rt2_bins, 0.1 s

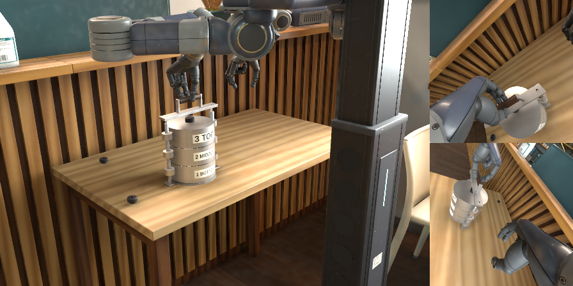R 397 -105 248, 0 0 -100, 66 75 0, 44, tips 15 17 124, 23 76 125, 6 76 125, -10 40 66, -21 39 60. L 384 145 255, -7 -1 -100, -100 0 7, 13, tips 15 -31 124, 23 -58 126, 6 -58 125, -11 -43 56, -22 -42 51. Base. Camera -625 969 579, 69 -64 -34, -68 -73 -2

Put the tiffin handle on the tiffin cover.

0 128 128 128 128 128 128 139 128 128 128 128 128 128 128 128 128 128 128 128 128 128 128 128 128 126 128 128 128 254 128 128 128 128 128 128 128 128 128 128 128 128 128 128 128 128 128 128
